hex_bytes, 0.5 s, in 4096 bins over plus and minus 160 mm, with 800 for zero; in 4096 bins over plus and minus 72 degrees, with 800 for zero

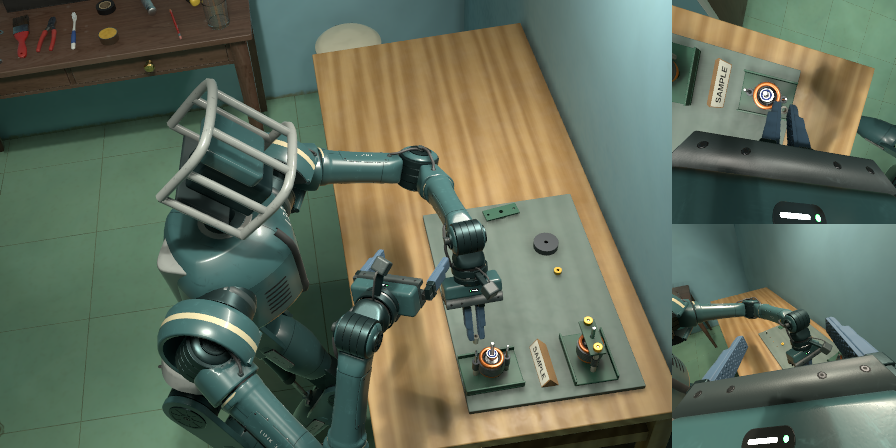R 11 1203 965, 43 25 87, 90 -21 -39, 110. L 131 1494 1009, 6 90 -43, -99 -1 -14, 10. Base. Camera 1635, -7 75 66, 100 10 0

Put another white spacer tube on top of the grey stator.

80080080080080080000083980D81C800800800F0A800800800
